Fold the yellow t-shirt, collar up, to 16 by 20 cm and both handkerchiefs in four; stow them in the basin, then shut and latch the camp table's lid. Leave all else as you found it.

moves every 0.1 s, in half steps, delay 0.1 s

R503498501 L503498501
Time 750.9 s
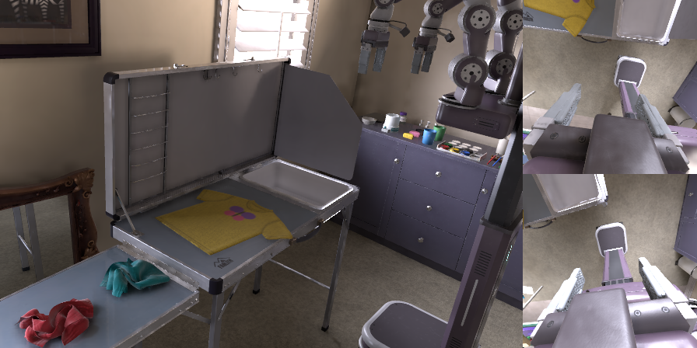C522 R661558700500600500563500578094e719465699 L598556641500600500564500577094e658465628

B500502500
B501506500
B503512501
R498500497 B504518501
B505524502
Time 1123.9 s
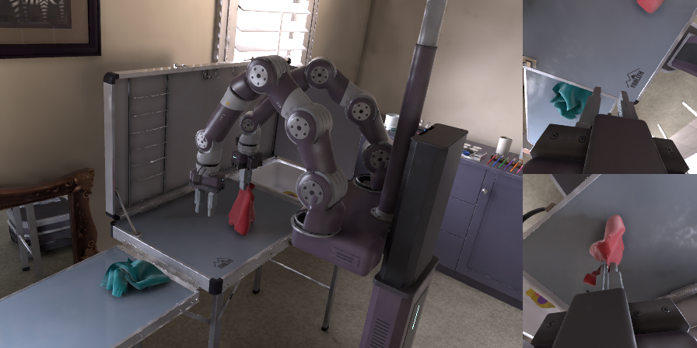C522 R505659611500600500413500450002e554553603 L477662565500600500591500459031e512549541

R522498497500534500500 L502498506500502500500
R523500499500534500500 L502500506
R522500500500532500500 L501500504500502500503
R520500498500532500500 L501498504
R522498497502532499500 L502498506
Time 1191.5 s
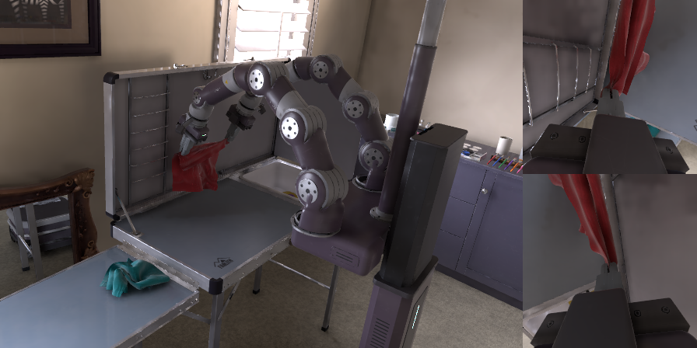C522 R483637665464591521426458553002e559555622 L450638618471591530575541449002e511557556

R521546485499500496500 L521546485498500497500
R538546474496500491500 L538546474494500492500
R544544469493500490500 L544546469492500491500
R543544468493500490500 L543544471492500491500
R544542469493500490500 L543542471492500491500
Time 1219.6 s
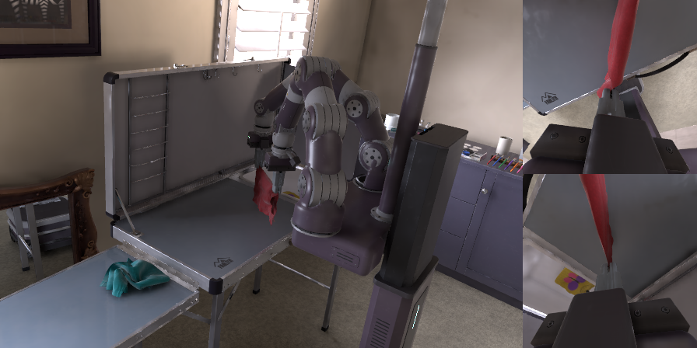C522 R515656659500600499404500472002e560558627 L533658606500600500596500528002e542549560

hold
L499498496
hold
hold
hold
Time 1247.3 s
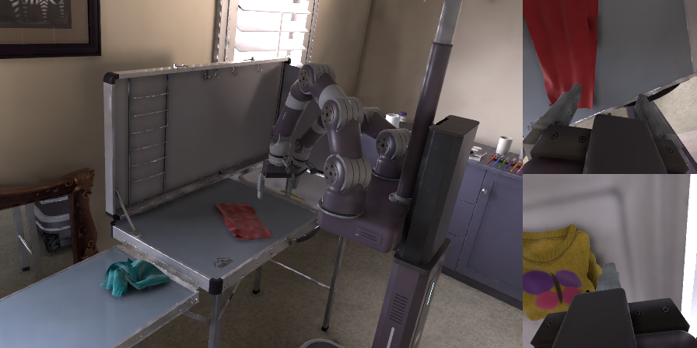C522 R561711747494598519558488581000e590610691 L533673628500600500596500526094e549557592

R500510500
R500508500
R500508500
R499508498
R499508498
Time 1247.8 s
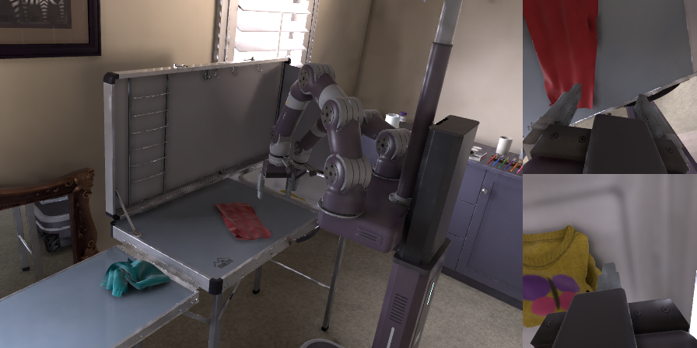C522 R560715748494598519558488581000e590614691 L533673628500600500596500526094e549557592

R501508497
R501510497
R501508497
R501508497
R501508497
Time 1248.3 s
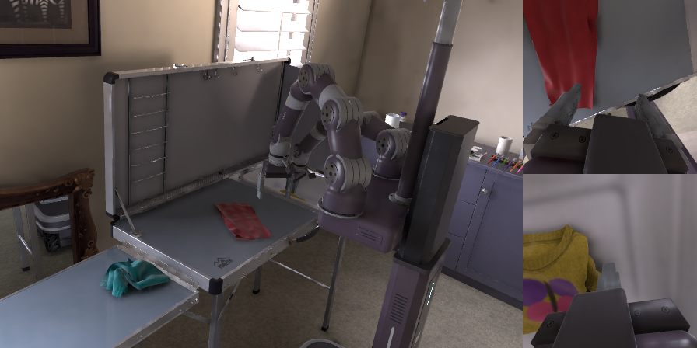C522 R560718748494598519558488581000e590617691 L533673628500600500596500526094e549557592

R501508497
R500508500
R501508497498500501500
R498504494
R496500491
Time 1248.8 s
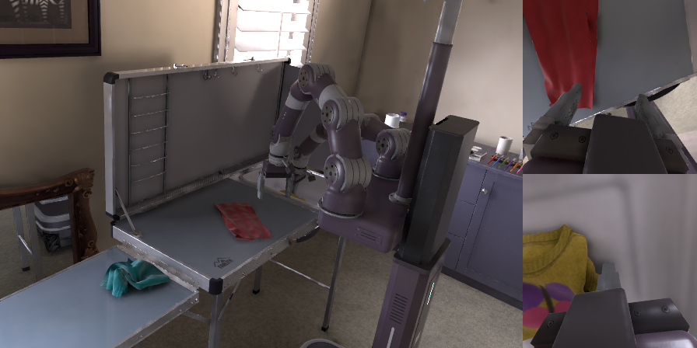C522 R560720748494598518558489581000e590620690 L533673628500600500596500526094e549557592

R495498489
R494496487
R494496487
R495498489
R495498489
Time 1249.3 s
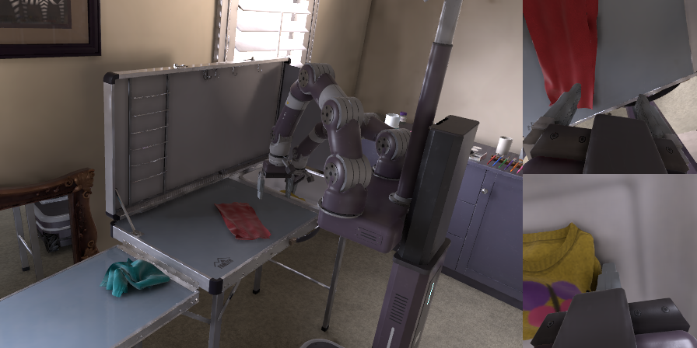C522 R558721745494598518558489581000e589619690 L533673628500600500596500526094e549557592

R494498487
R494496487
R494496487
R493496490
R495498489
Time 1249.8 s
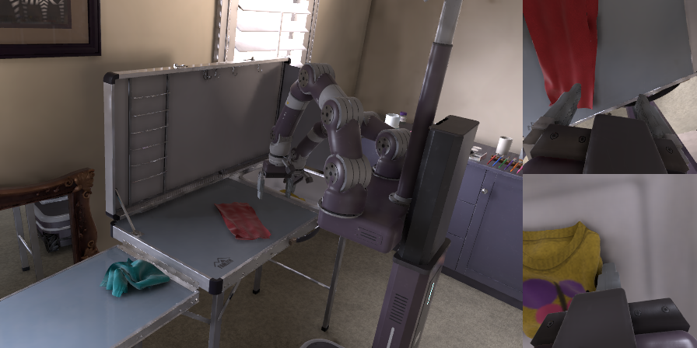C522 R556721742494598518558489581000e587617689 L533673628500600500596500526094e549557592

R494498487
R494498487
R496496491
R498496494
hold
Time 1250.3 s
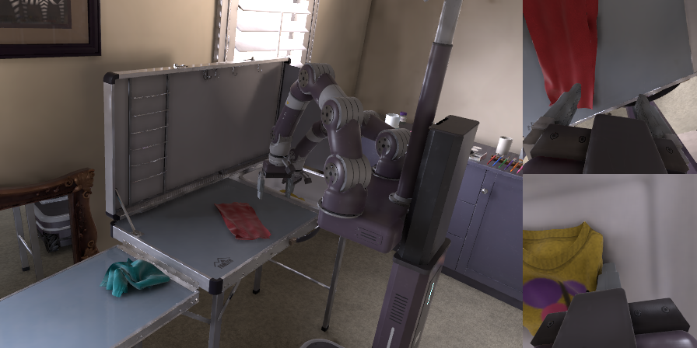C522 R555720740494598518558489581000e586616688 L533673628500600500596500526094e549557592

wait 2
R504498502
R506498505
R507496507
R507496507
R507496507
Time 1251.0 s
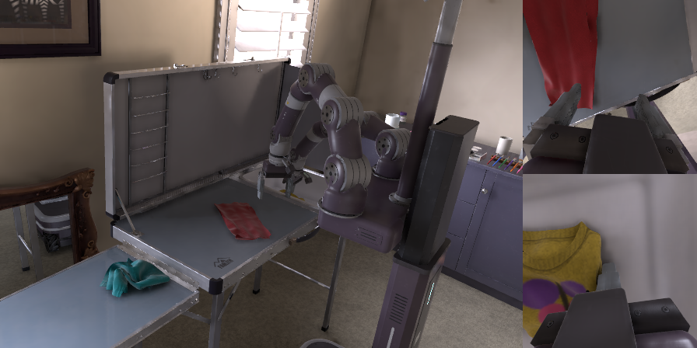C522 R556720742494598518558489581000e587617689 L533673628500600500596500526094e549557592

R509498506
R509498506
R509496506
R507496507
R506496505
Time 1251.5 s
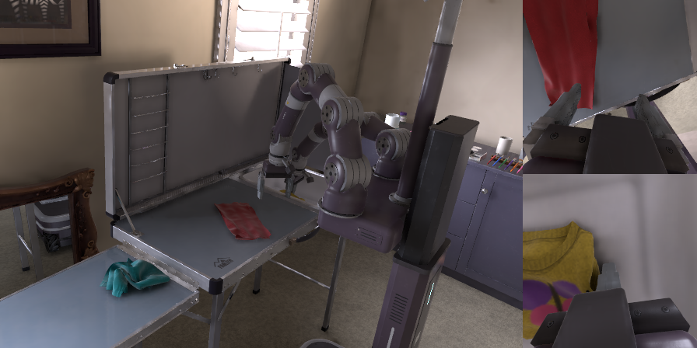C522 R558720744494598518558489581000e589618690 L533673628500600500596500526094e549557592

R508498502
R512498499
R512496496
R511496495
R512496492
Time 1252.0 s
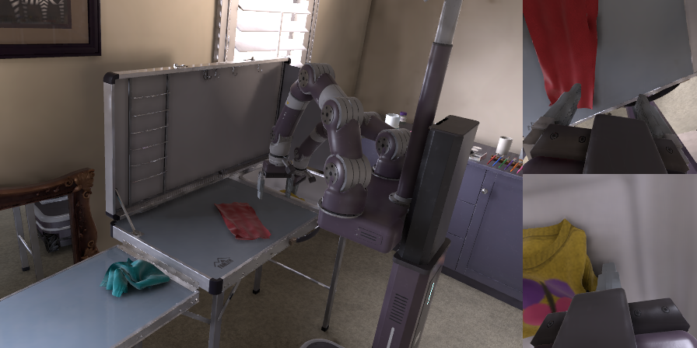C522 R561720745494598518558489581000e590617690 L533673628500600500596500526094e549557592

R510498490
R510498490
R512498492
R512496492
R509496492
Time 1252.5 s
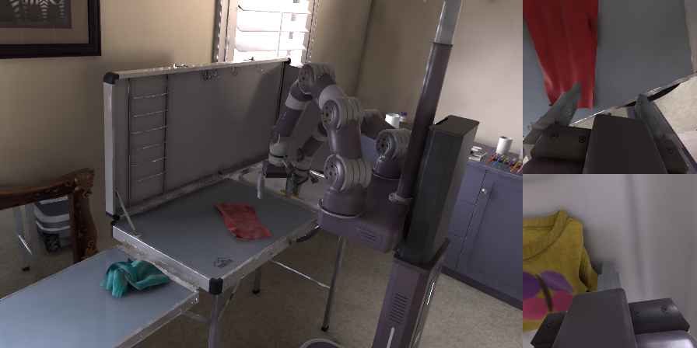C522 R564721743494598518558489581000e591614690 L533673628500600500596500526094e549557592

R509498492
R510498490
R510498490
R509498492
R510498493
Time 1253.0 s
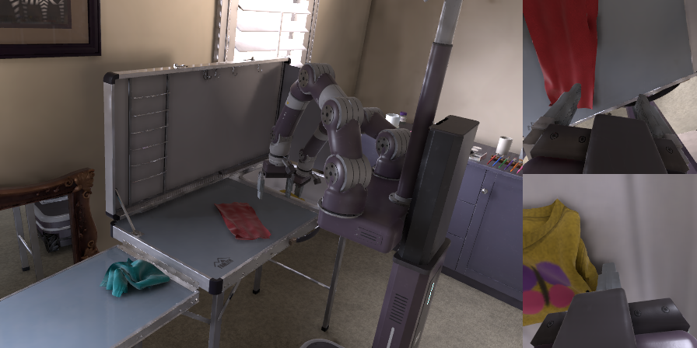C522 R566721741494598518558489581000e592612691 L533673628500600500596500526094e549557592

R510496493
R510496490
R508498487
R504498488
R499496488
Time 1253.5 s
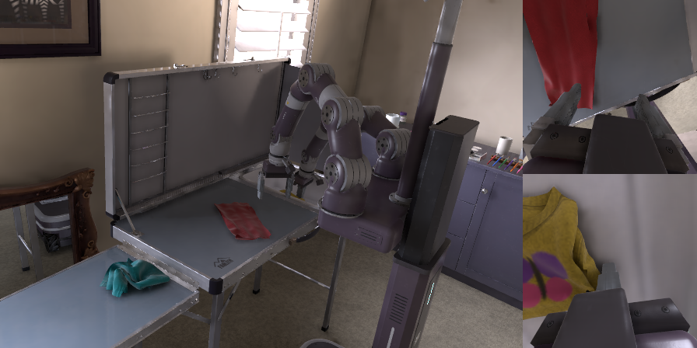C522 R568721739494598518558489581000e593610690 L533673628500600500596500526094e549557592

R496498488
R495498489
R495498489
R494496487
R494496487
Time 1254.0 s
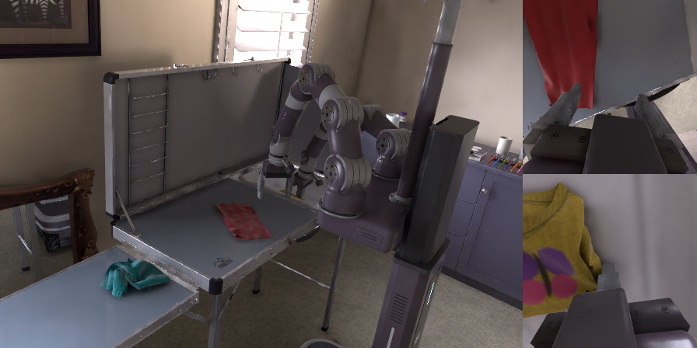C522 R567721737494598518558489581000e591609689 L533673628500600500596500526094e549557592

R494498487
R495498489
R495498489
R495498489
hold
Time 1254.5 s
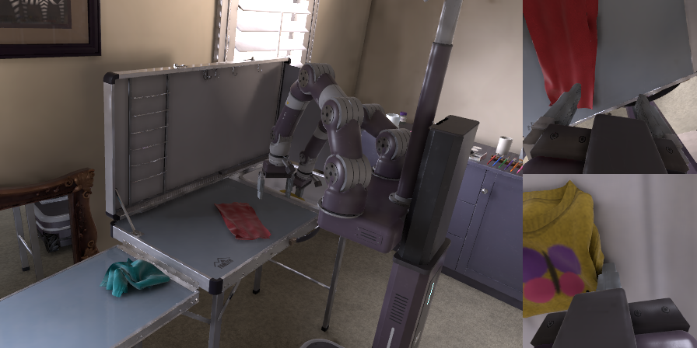C522 R566721734494598518558489581000e590608688 L533673628500600500596500526094e549557592

R499496496
hold
hold
R512492514
R524482527503500501510
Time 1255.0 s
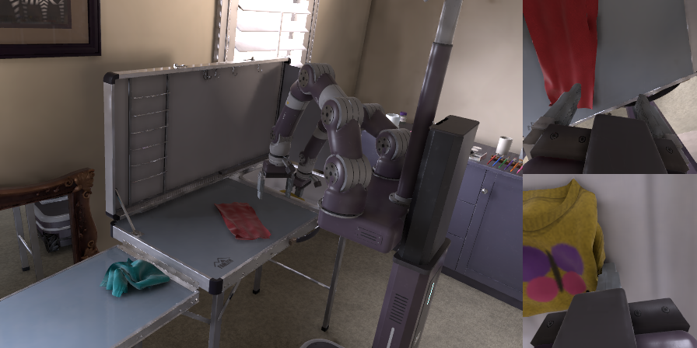C522 R566720735494598518558489581000e591608689 L532673628500600500596500526094e549557592

R521458517503500501509
R512434496500500500508
R507416478
R504408471499500498528
R503416466495500496500
